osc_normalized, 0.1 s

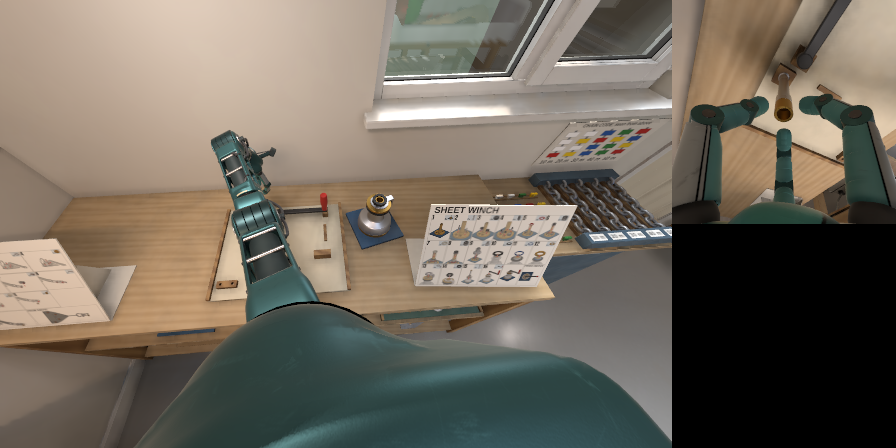R 722 55 171, 0 0 -100, -97 25 0, 38, tips 0 -27 152, 24 14 152, -24 14 152. Base. Camera 97 -24 768, 53 -19 -83, -33 -94 0

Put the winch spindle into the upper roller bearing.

[-0.003, 0.002, -0.018, 0.000, 0.000, 0.000, 0.48, 0.000, 0.000, 0.000, 0.000, 0.000, 0.000, 0.000, 0.000, 0.000, 0.000, 0.000, 0.000]
